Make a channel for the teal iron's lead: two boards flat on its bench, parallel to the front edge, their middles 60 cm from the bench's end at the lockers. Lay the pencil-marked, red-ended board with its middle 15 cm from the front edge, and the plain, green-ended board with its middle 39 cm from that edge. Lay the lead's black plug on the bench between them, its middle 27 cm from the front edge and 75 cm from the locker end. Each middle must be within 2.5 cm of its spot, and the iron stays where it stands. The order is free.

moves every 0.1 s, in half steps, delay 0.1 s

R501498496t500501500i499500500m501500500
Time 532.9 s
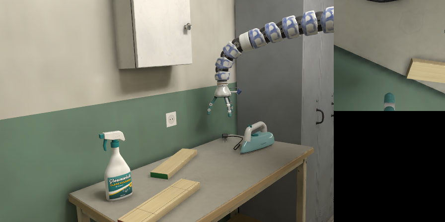C509 R574573659500600500428500430142t500418647i571541647m429541647e625471630

R490496488500502502500t500505500i496498500m504498500
R476496475497506504500
R456498455495510505500t500504500i496498500m504498500
R437498435491516506500t500505501i493496502m507496502
R423500416488520508500t500519503i475485504m525485504
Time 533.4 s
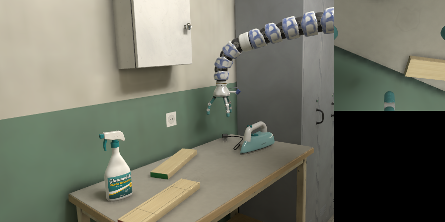C509 R571572656499600499426498432138t500423647i566538647m434538647e624472628

R415500402488522510500t500506502i491495502m509495502
R412498395488524510500t500514502i480488501m520488501
R413500391486524509500t500489497i514508496m486508496
R421500395486522509500
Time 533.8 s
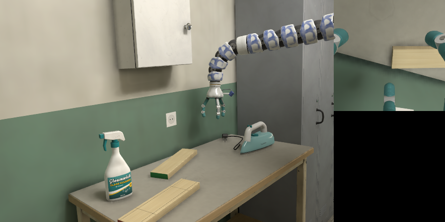C509 R557572643494600493420490441104t500436650i550529650m450529650e619480619

R431498403488520508500
R442498413488518508500
R447494414489516506500
R446488410489516506500e469516437
